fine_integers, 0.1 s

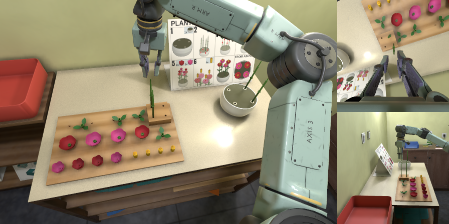R 672 289 237, 0 0 -100, 0 100 0, 22. Base. Camera 229 197 629, 59 3 -81, 13 -99 6
67178,28941,23715,52,-31407,49,2200,0,0,0

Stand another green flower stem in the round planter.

67594,29282,22615,61,-31433,-29,2200,0,-4,1
